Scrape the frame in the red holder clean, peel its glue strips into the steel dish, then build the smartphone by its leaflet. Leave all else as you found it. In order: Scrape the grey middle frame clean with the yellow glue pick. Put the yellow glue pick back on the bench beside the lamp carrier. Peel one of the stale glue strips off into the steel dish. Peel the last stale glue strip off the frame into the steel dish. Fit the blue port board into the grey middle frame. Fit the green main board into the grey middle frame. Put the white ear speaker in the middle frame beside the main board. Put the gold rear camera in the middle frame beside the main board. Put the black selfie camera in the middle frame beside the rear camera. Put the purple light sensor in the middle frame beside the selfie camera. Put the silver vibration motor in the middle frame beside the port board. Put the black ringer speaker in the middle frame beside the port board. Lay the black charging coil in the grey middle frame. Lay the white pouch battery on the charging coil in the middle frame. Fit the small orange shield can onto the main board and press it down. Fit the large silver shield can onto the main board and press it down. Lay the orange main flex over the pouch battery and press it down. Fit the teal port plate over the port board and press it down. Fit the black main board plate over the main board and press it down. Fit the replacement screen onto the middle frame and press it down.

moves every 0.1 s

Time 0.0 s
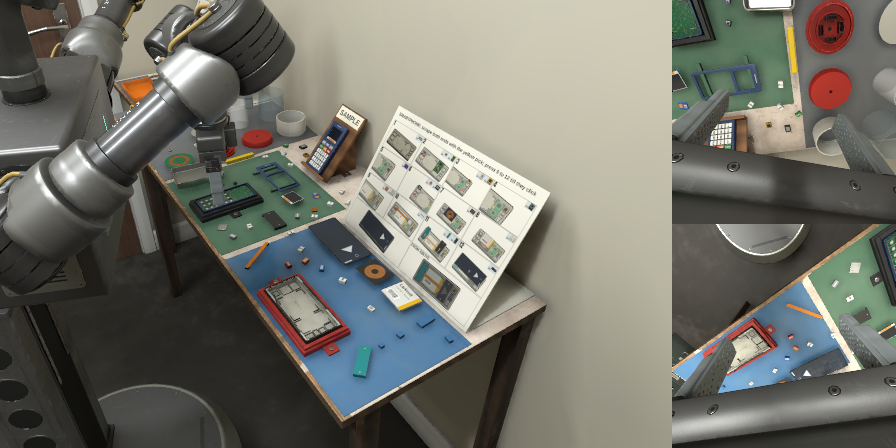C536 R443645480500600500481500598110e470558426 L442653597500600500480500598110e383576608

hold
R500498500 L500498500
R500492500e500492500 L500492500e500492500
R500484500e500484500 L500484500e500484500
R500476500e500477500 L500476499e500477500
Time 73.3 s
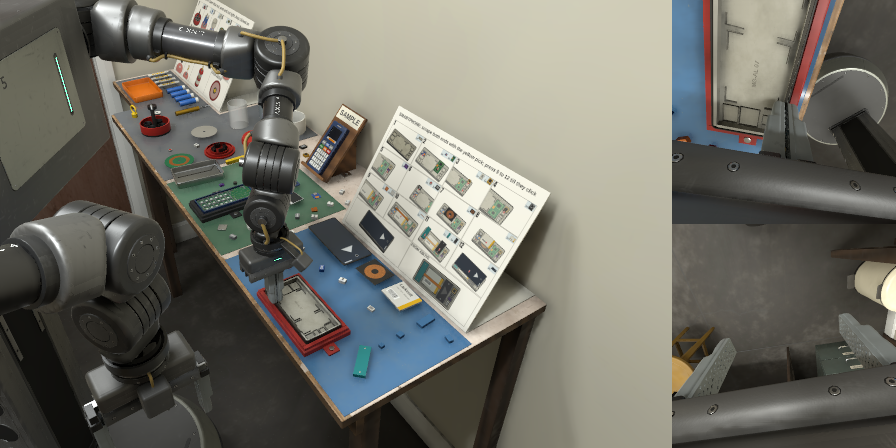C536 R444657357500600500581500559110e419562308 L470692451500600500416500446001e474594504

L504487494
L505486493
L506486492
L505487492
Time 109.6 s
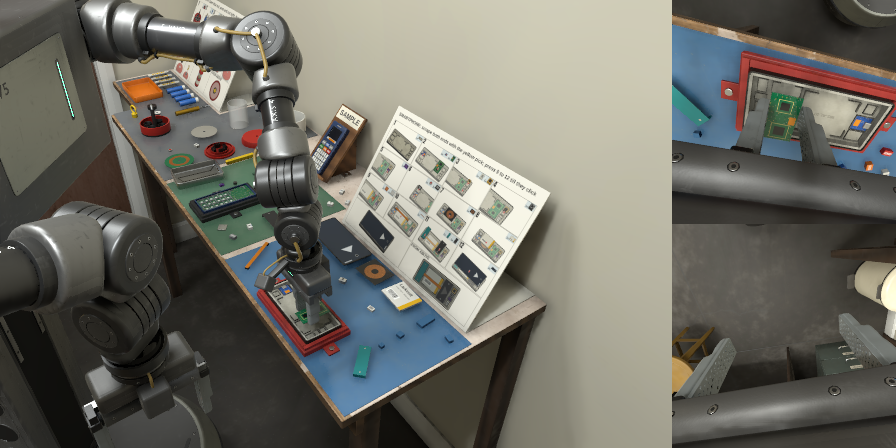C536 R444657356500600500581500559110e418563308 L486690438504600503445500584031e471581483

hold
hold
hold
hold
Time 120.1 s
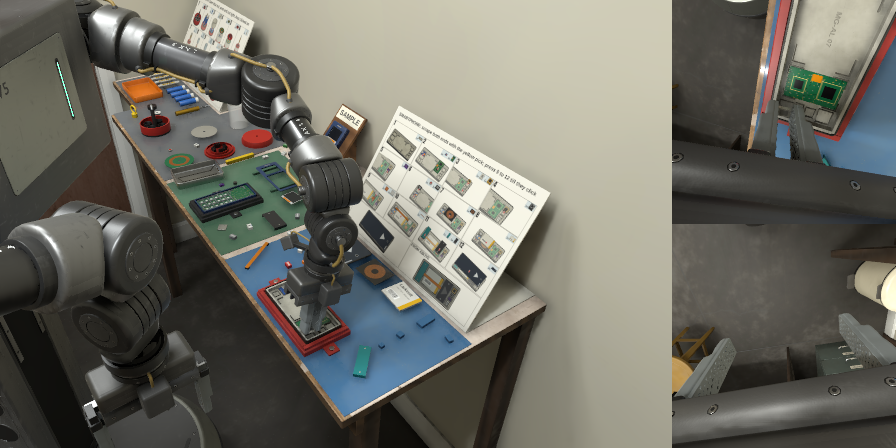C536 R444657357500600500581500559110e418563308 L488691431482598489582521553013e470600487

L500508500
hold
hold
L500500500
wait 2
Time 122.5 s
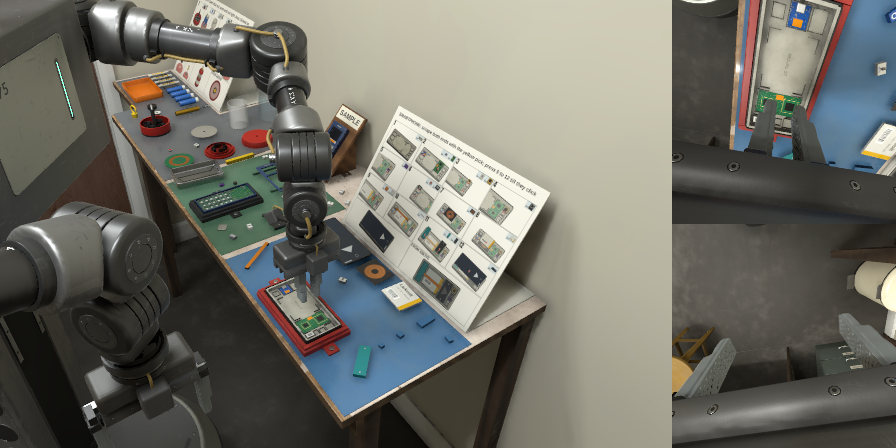C536 R444657356500600500581500559110e418563308 L486683447500600500584500554017e475590501

L488500563e503497561
L490500562e499494560
L491500563
L492500563500500501503
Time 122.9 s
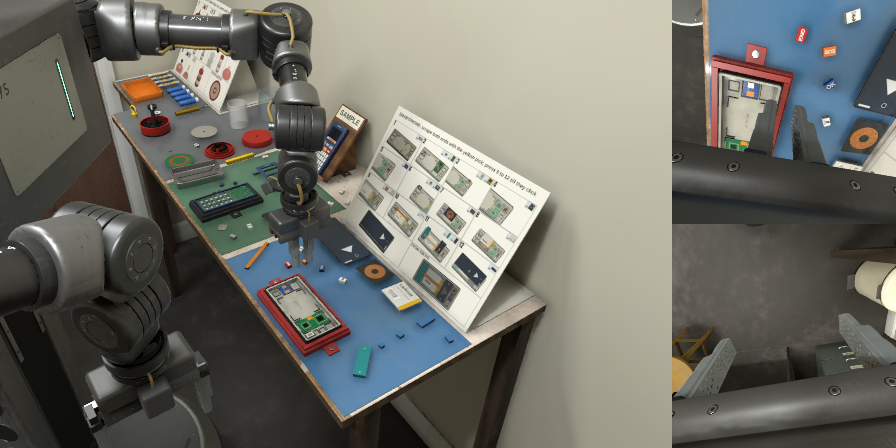C536 R444657357500600500581500559110e418563308 L483683468500600500584500554017e475588526

L493500563
L494500563
L494500563e480495556
L494500563e476493556
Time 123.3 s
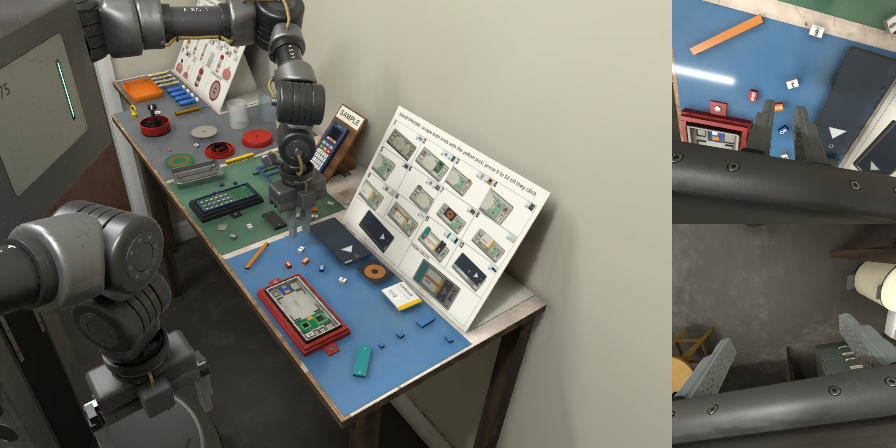C536 R444657357500600500581500559110e418563308 L480683496500600500584501554020e469587549

L495500563
L495500563
L496500563
L496500564
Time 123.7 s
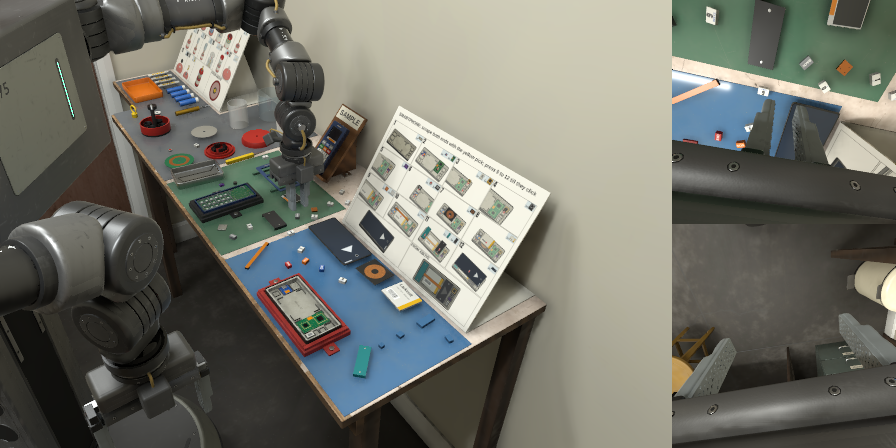C536 R444657357500600500581500559110e418563308 L478683520500600499584501554020e457586570

L496500563e465495541
L497500563e464494537
L498500563e463495534
L498499563501500499503e465497530
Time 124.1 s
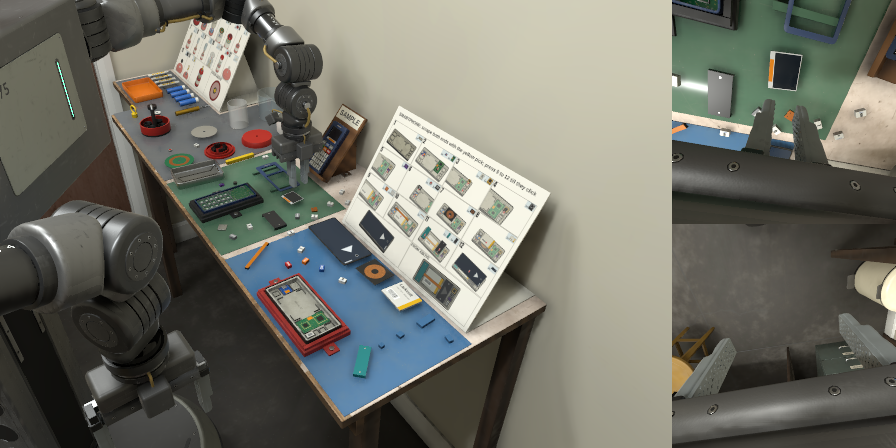C536 R444657357500600500581500559110e418563308 L477683545499600499584501554020e443584585

L499500563e465499526
L499500563e469498522
L500500564
L502500563500500500500
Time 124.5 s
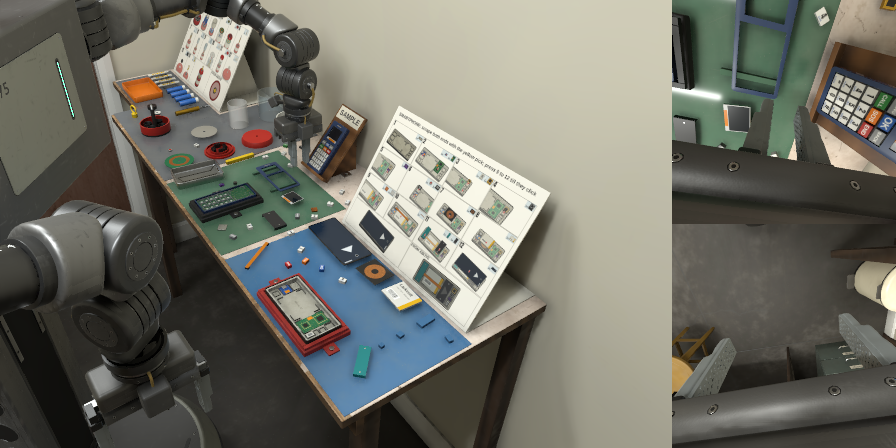C536 R444657357500600500581500559110e418563308 L477683569500600500584500554023e431583594

L504500563
L505501563
L505505560
L504511554
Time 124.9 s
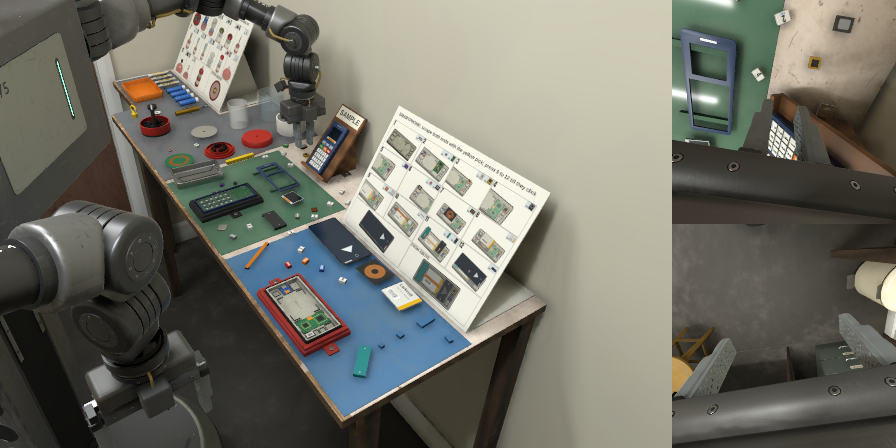C536 R444657357500600500581500559110e418563308 L479684593500600499584500554023e426584597

L502520535
L501525515
L500520502
hold
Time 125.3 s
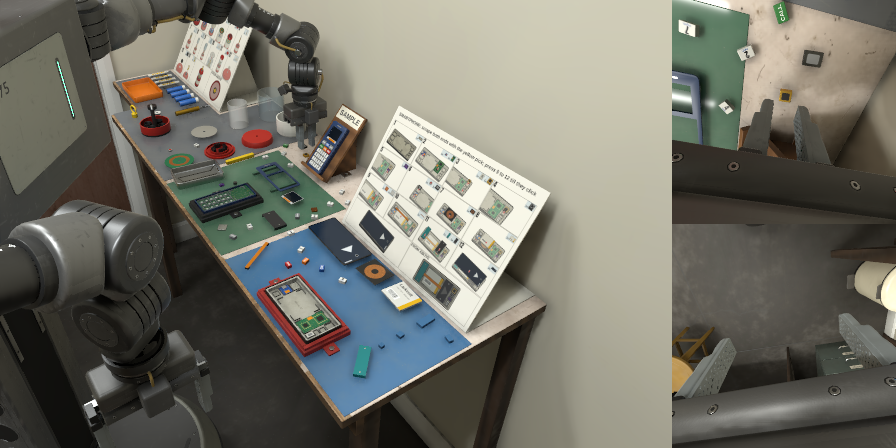C536 R444657357500600500581500559110e418563308 L479692602500600500584500554023e428588595

hold
hold
hold
L499507503500495500497
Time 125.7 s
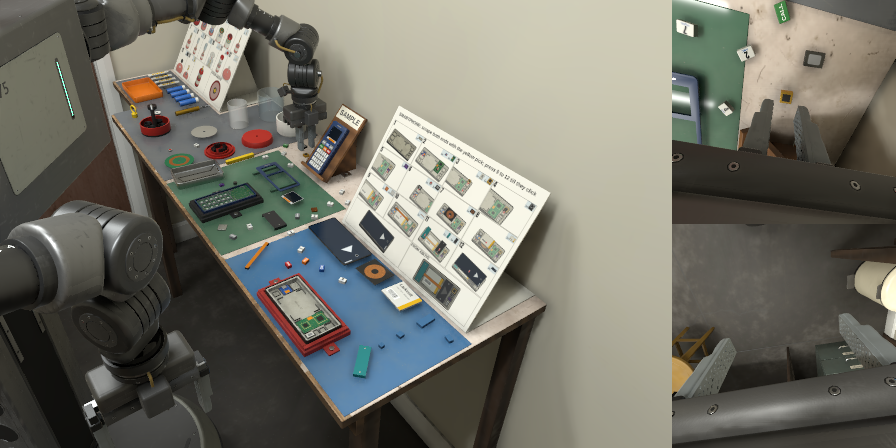C536 R444657357500600500581500559110e418563308 L479692602500600500584500554023e428588595

L498513505500491500500
L497516505e505505497
L499513502500497500500
L500508500
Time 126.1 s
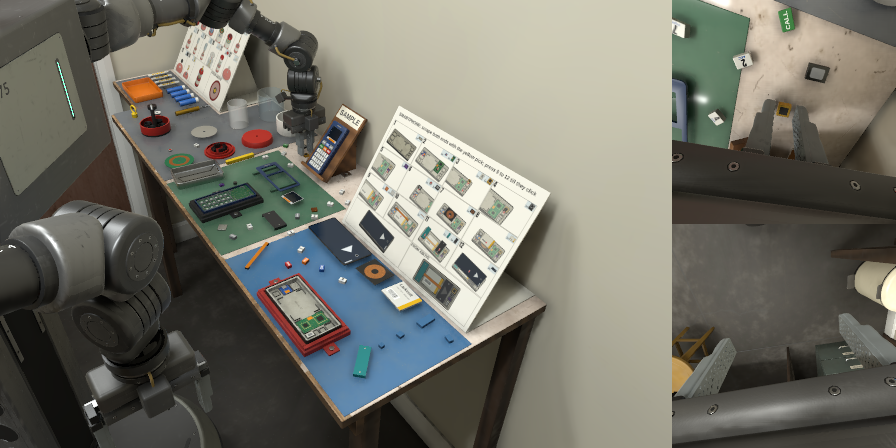C536 R444657357500600500581500559110e418563308 L478697604500600500580500561020e430590594

hold
hold
hold
L499500501500500500497
hold
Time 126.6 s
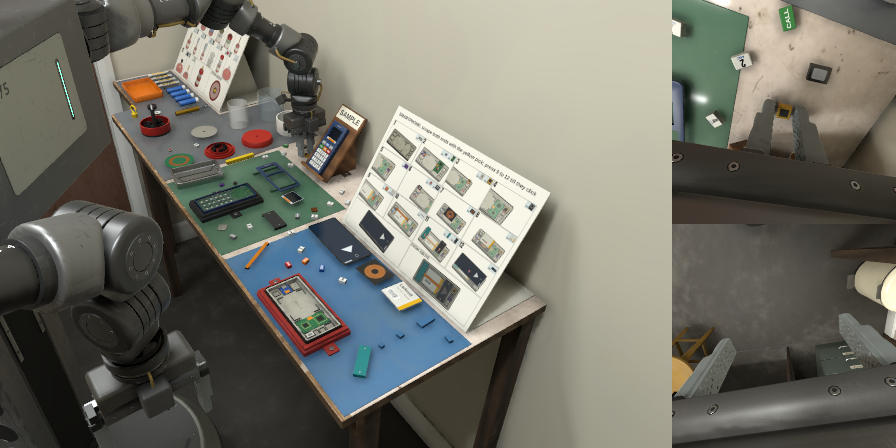C536 R444657357500600500581500559110e418563308 L478698604500600500579500561020e430590594

L500500500
L500500500500500500497
hold
L500500500500500500497
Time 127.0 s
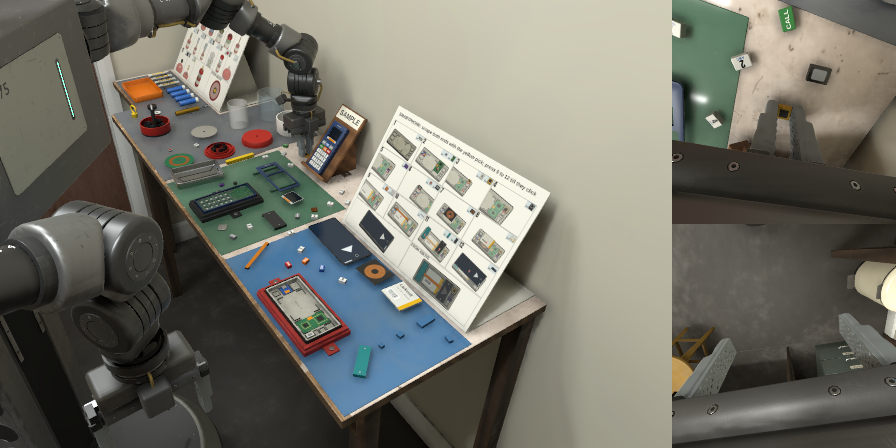C536 R444657357500600500581500559110e418563308 L478698604500600500579500561014e430591594

hold
hold
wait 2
L500487500
L500473498
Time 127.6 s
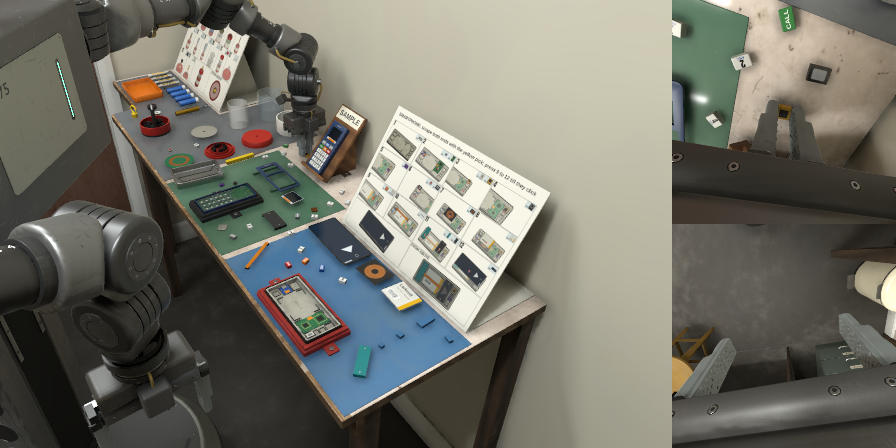C536 R444657357500600500581500559110e418563308 L478697604500600500580500561013e430590594

L501461490
L502461479
L504473463501500499500
L506489449501501499500
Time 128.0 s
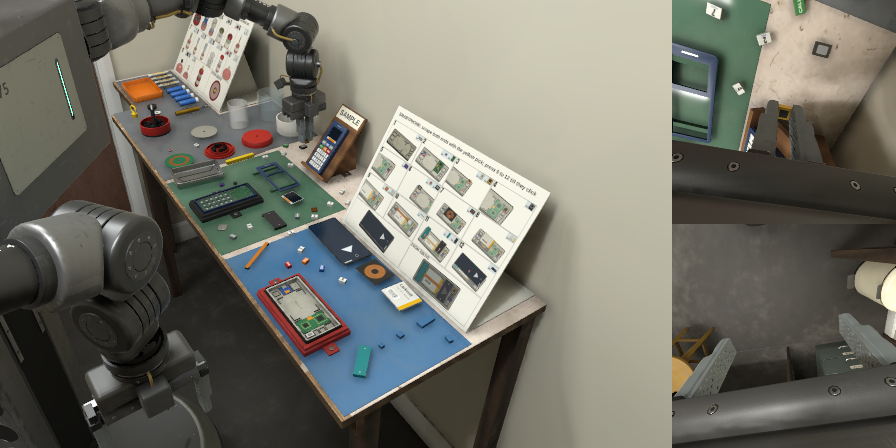C536 R444657357500600500581500559110e418563308 L479683597501600500579499561013e425584597

L507499440501501499500
L507501439501501499500e520497489
L507500440501501498500
L507499440501501498500
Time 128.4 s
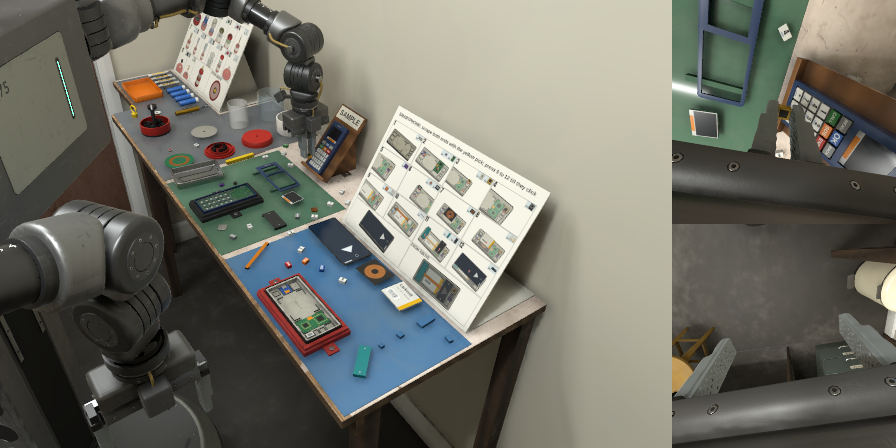C536 R445657357500600500581500559110e418562308 L482683574503600502580496560013e432583594

L506500440501501499500
L506500440501501499500
L507500440e534500473
L506500440500501498500
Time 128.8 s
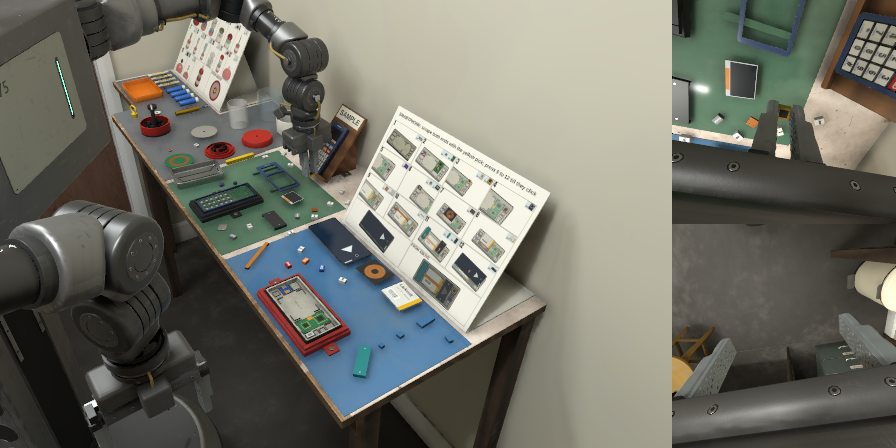C536 R444657357500600500581500559110e418563308 L484683550505600504581494559013e443584585

L507499440501501498500
L506499439501501498500
L507500439501501499500
L506501440501501499500
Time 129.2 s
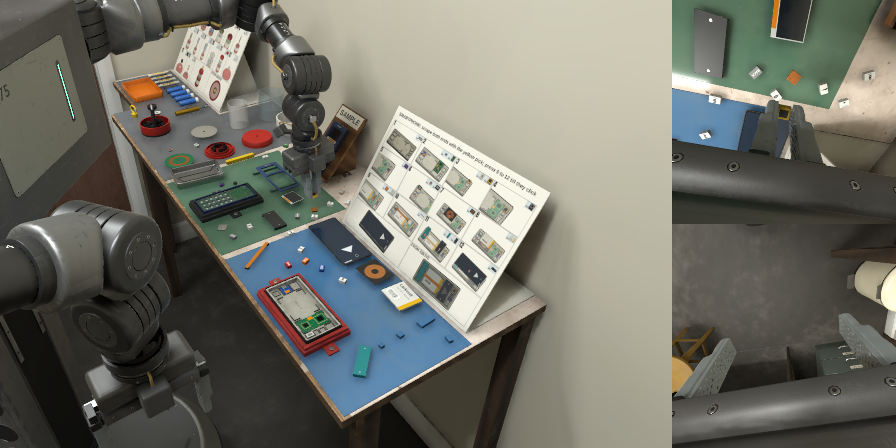C536 R444657357500600500581500559110e418563308 L486683527507600505581491558013e456585571

L507500440501501498500e532503450
L507500440e529501449
L507499440501501498500e526502447
L506500439e523503445
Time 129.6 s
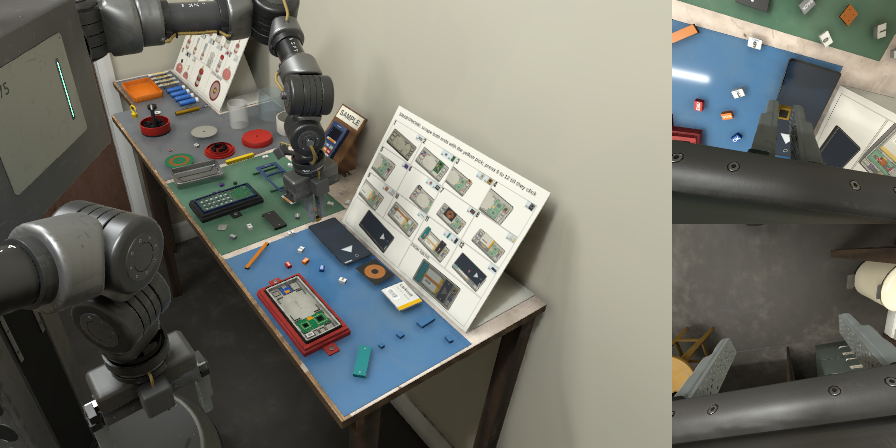C536 R444657357500600500581500559110e418563308 L489683504509599507582489557013e468586551

L506500439501501498500e520501442
L506500441e517494439
L507500440501501498500e514493435
L507499441501501498500e509497437
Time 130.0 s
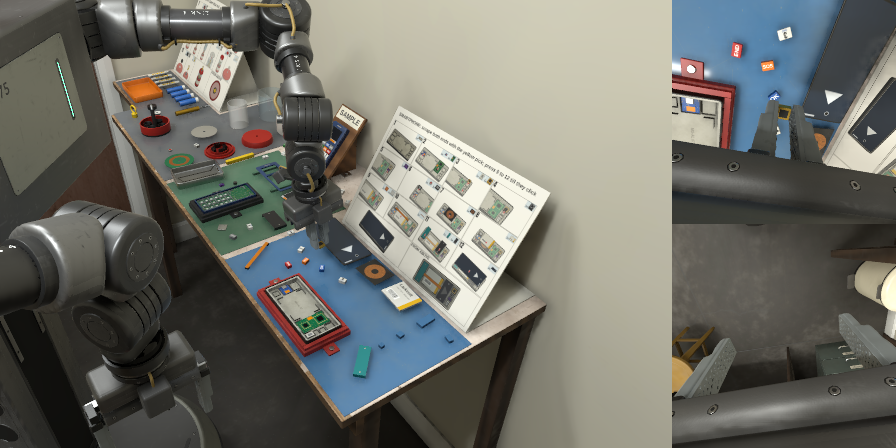C536 R444657357500600500581500559110e418563308 L491683484511599508582487556013e475585527

L507499439501501498500e504501439
L506499439501501498500
L506501440501501498500
L506501441501501498500
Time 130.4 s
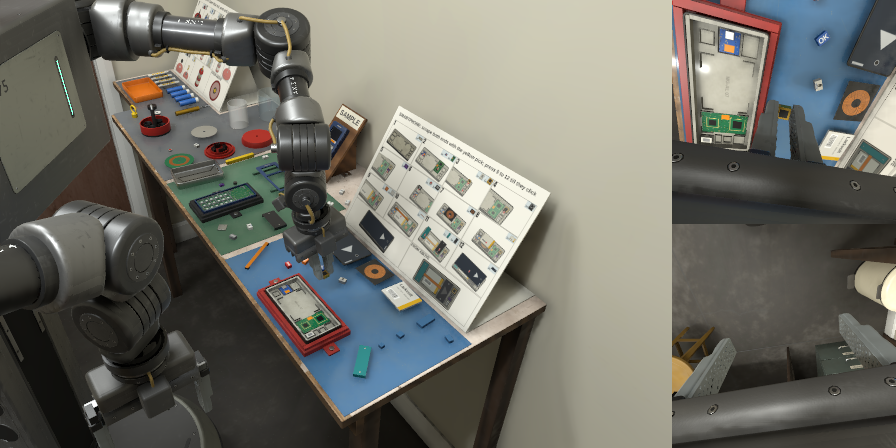C536 R444657357500600500581500559110e418562308 L494683457514599509582483554013e475587503

L507502442501501498500
L506505447
L504513465
L501519485
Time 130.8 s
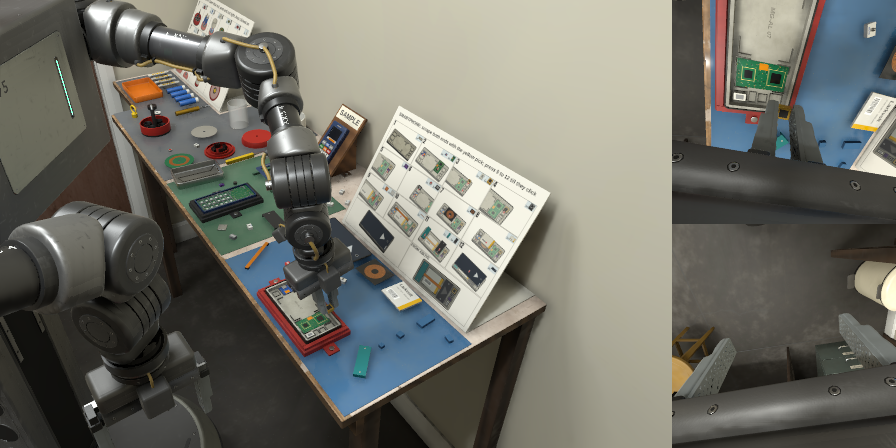C536 R444657356500600500581500559110e418562308 L496685437515598510582482553013e470590482

L501516498
hold
hold
L499499500500500499500
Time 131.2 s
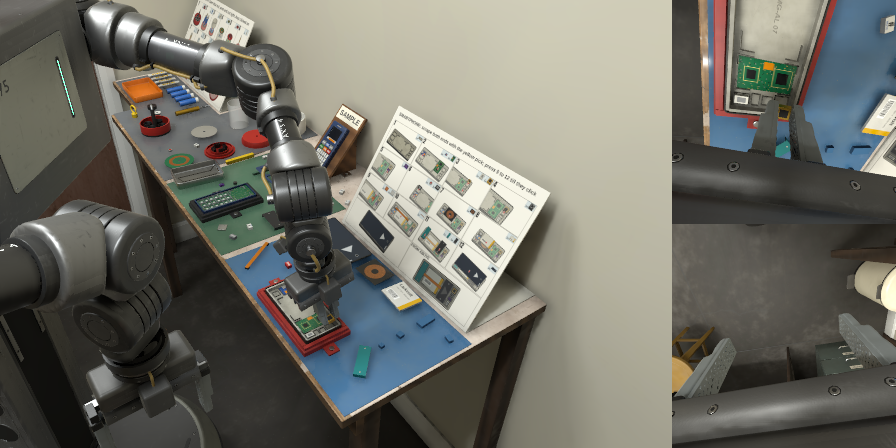C536 R445657357500600500581500559110e418562308 L496690437515598510582482553013e469594480

hold
hold
hold
L501505501
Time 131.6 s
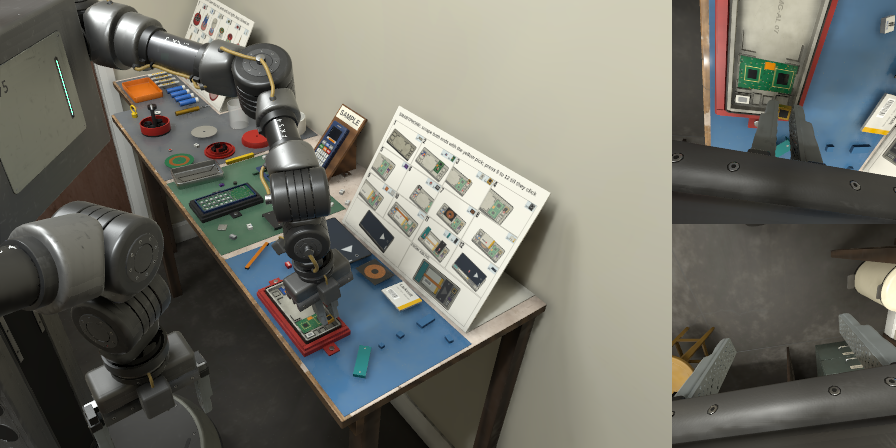C536 R444657357500600500581500559110e418562308 L496689437516598510582481553013e469593480

L501509501
L500511500
L499509500
hold
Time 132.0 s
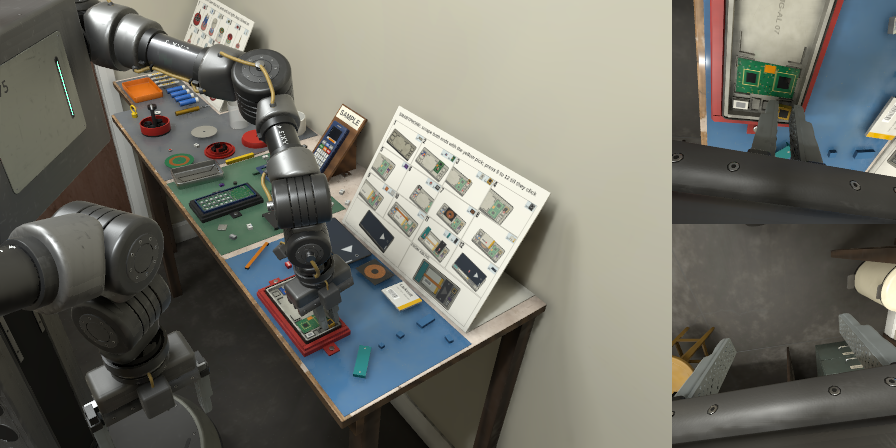C536 R444657356500600500581500559110e418562308 L496693437516598510582481553013e468596480

L500502501
hold
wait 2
L500500500500500500504
hold
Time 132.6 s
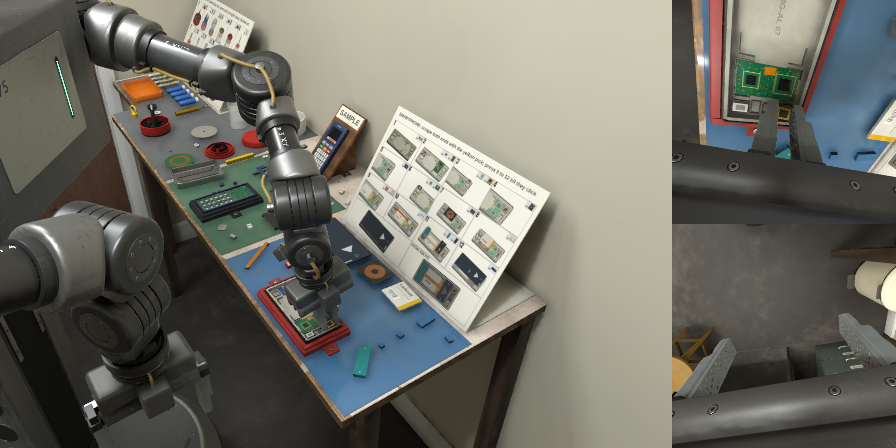C536 R444657357500600500581500559110e418562308 L496693437516598510582481554013e468596480

L500497499500500501500
L501492499499500502500e502491501
L501488497497500505500
L501488496494500508500
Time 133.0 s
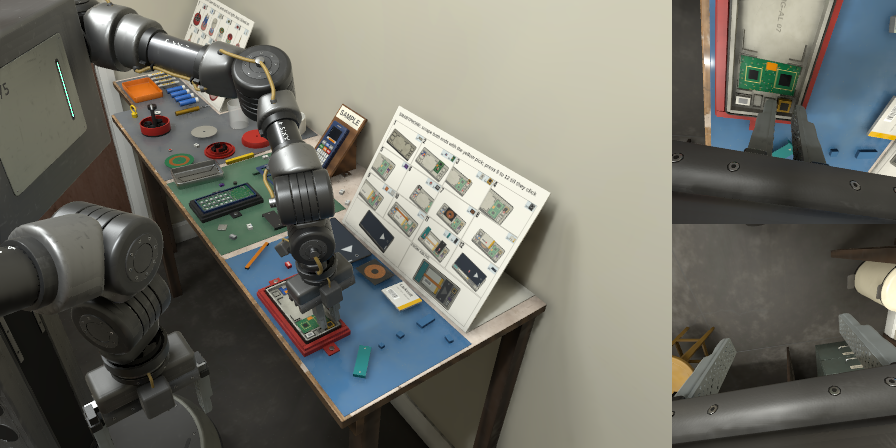C536 R444657356500600500581500559110e418563308 L496691436512599508583486554017e469594480

L501490494493500510500
L501493495494500510500
L500495495495500507500
hold
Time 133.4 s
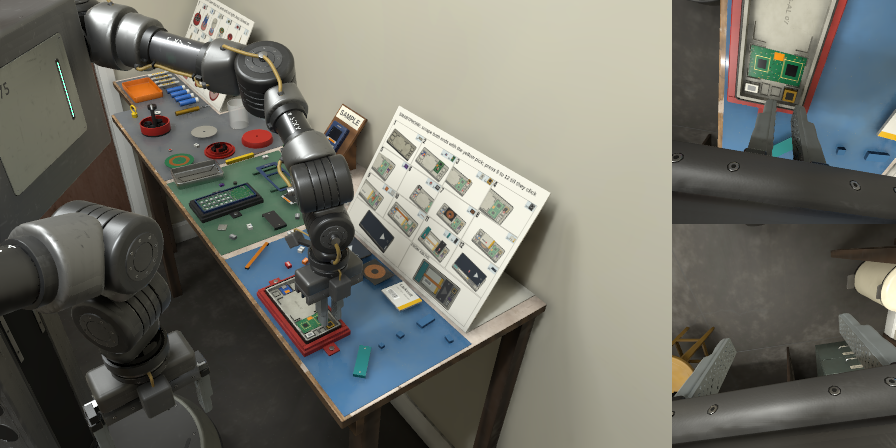C536 R444657357500600500581500559110e418563308 L497688434501600500584499554017e470593482

L499499499499500501500
L499500500
hold
L500499502
L497492507
